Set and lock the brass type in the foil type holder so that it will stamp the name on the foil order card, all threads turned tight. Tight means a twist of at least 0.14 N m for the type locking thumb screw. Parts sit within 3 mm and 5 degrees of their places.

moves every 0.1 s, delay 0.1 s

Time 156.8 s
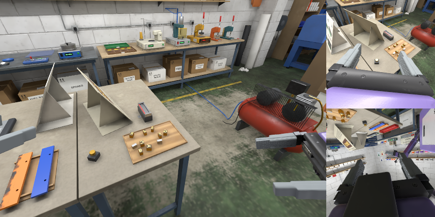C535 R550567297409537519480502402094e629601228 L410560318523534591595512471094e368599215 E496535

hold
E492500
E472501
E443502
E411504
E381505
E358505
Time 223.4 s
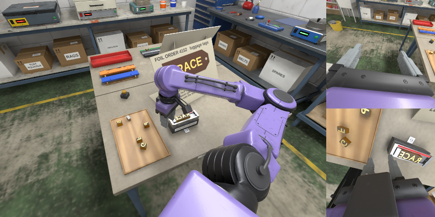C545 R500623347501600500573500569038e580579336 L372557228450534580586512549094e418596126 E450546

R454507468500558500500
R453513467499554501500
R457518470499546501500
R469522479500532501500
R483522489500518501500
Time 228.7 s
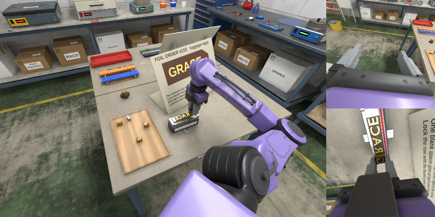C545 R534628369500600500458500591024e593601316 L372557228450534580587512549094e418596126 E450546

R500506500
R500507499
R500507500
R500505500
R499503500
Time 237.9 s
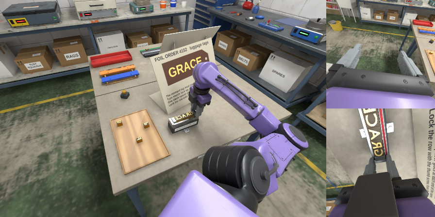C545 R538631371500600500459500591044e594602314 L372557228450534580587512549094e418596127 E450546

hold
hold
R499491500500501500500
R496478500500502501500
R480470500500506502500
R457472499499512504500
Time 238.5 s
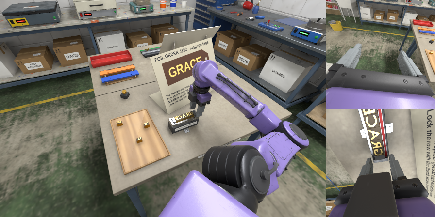C545 R537627371500600500460500592044e594598316 L372557228450534580587512549094e418596126 E450546

R436481499498518505500
R426491500498523507500
R422497503498527508500
R422500507499530510500
R423500513500532511500
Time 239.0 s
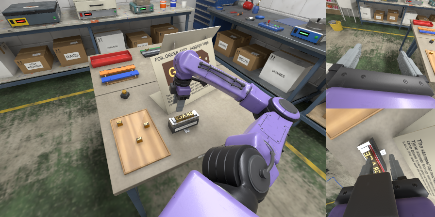C545 R509621372491600499491500600044e584583333 L372557228450534580586512549094e418596126 E450546

R425500520502534511500
R427499528503534511500
R430499535504535512500
R434499543505534511500
R440499550506533511500
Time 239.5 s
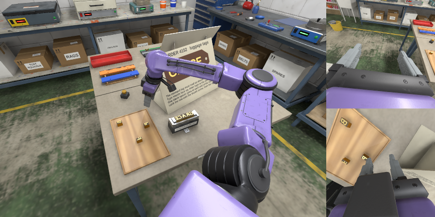C545 R476621382478597510541500591044e564567346 L372557228450534580586512549094e418596126 E450546

R445499555507531509500
R448500559507529508500
R452504558507525507500
R456510555507522506500e437501505
R466516545506516504500
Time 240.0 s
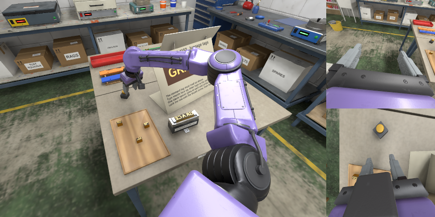C545 R452622406476593528576500565044e536559351 L372557228450534580586512549094e418596126 E450546

R477520531504510503500
R489517518
hold
hold
hold
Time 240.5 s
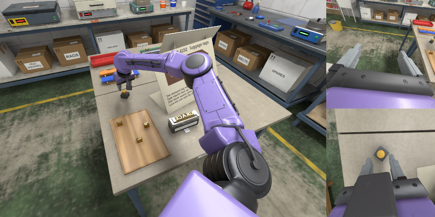C545 R444628416476591534583501555044e526563351 L372557228450534580587512549094e418596126 E450546

R500500501
R500500501
hold
R499503501
R498509503501501499500
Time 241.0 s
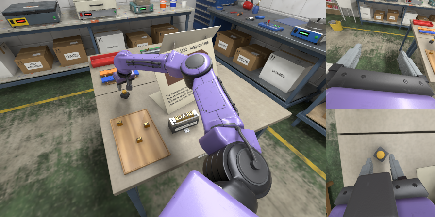C545 R444628417476591535583500555044e526563351 L372557228450534580587512549094e418596126 E450546

R496515505
R495520507
R494520507
R495518507
R497513505
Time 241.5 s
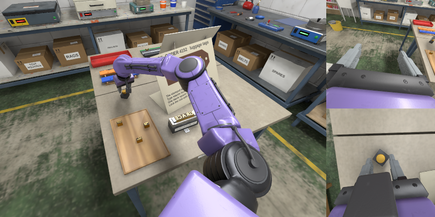C545 R442635419478591536584499555044e520567351 L372557228450534580587512549094e418596126 E450546

R498508503
R499504502
hold
hold
hold
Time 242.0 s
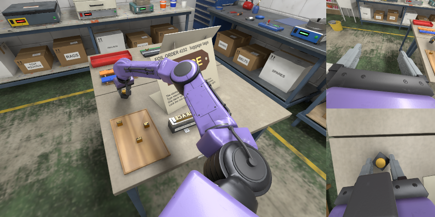C545 R441638421477591536584499555044e518568350 L372557228450534580587512549094e418596126 E450546

R500500500500500500460
R500500500500500500460
R500500500500500500460
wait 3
R500500499500500500468
hold
R500496500
R500484500
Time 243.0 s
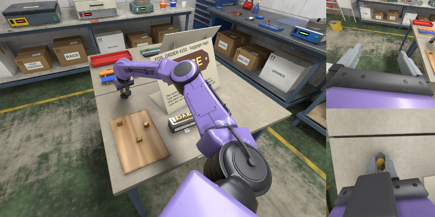C545 R441638420477591536584499555024e518568350 L372557228450534580587512549094e418596126 E450546

R500468500499501501500
R500452499496502503500e507485499
R501442496493504505500e507484500
R505440489490506506500
R511446479489507507500
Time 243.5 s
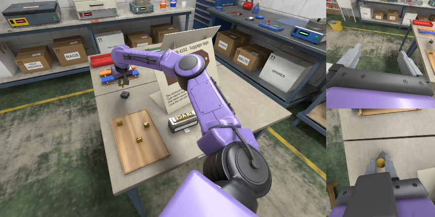C545 R442619419474592531586507551024e522562350 L372557228450534580587512549094e418596126 E450546

R519462464487508508500
R526479452486508509500
R531494444484509510500e564501499
R533501442483509510500e565510496
R535504443482510510500e564520493
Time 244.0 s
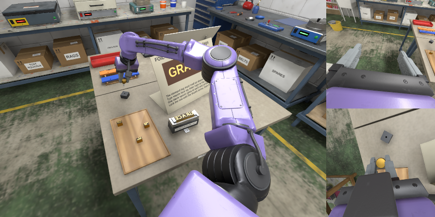C545 R451609402465592518589526538024e540556350 L372557229450534580587512549094e418596127 E450546

R537504446482510511500
R542505450482511511500
R546505455481511512500
R551505461481511512500
R554505467480511512500
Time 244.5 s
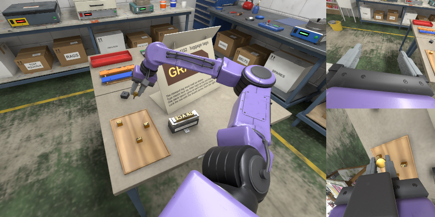C545 R471611379449586500586550510024e574573341 L372557229451534580587512549094e418596127 E450546

R557505475480511512500
R560505482480511512500
R561504490481511512500
R562504496481511512500
R562504503481511512500
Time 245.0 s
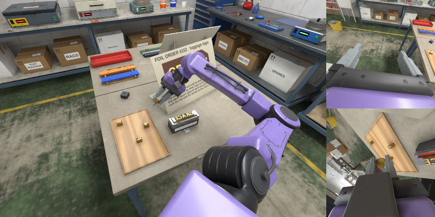C545 R497612371433573488573565480024e591596321 L372557228450534580587512549094e418596126 E450546

R562504507481511511500
R562503509482511511500
R562503510482510511500e509510475
R563503510483510511500
R563503510484510510500
